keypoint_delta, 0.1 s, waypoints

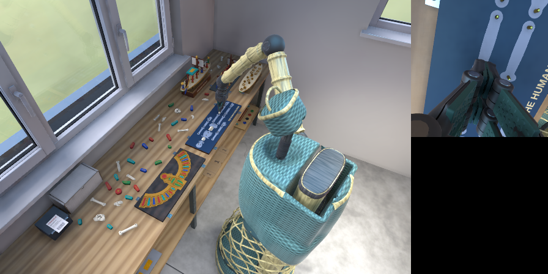R 126 1301 1500, -1 100 0, 88 1 -48, 0. Base. Camera 1348, 1 73 68, 100 -1 0

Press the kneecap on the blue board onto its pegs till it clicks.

R500523499501499502501499502 B500500500
